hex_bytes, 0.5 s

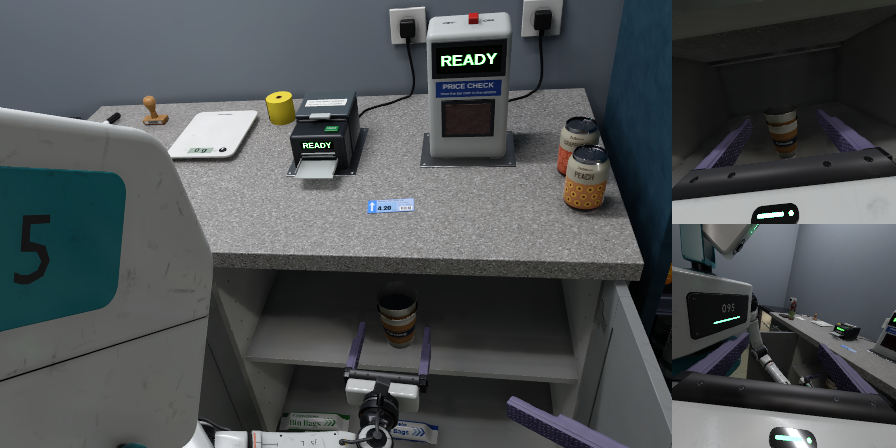R 66 488 262, -74 7 66, 66 -5 75, 128. L 4 883 773, 22 2 98, 98 0 -22, 120. Camera 1553, -8 61 79, 99 13 0

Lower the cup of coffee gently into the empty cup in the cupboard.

done
